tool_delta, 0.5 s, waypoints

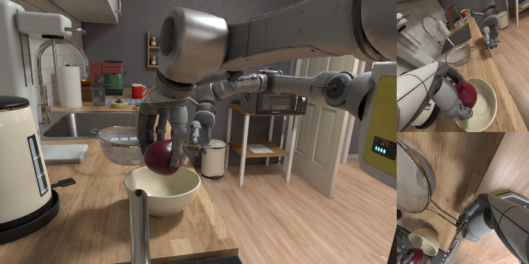R -1 240 741, -8 12 -99, -9 99 13, 0, tips 17 39 134, 25 55 135, 7 56 135, -11 55 131. L -55 179 492, 1 100 0, 54 0 -84, 65, tips 12 -9 134, 25 -89 135, 7 -93 135, -11 -88 131. Camera 298, 1 26 97, 100 -4 0

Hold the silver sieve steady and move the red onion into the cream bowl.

R500500500500500500500t500521492i497490496m500496498r500496498 L500499548500500500486t501484499i499507499m500506499r500502500
